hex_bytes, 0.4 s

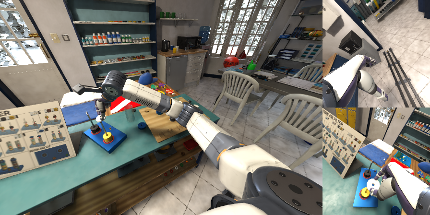R -291 336 390, -26 95 -16, -65 -5 76, 17, tips 15 24 124, 15 67 125, 7 45 64, -10 42 58, -22 41 52. L -668 252 -387, 0 100 0, 82 0 58, 96, tips 15 12 123, 21 -106 124, 4 -106 125, -13 -107 122, -28 -104 102. Base. Head -28 37. Camera 556, 0 60 80, 100 0 0

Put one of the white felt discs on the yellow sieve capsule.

8388508407EF8027F7FCA7FE8007FF800800800800800800800800800800800800800800800800800800000800800800800800800800800800800800800800800800800800800800800
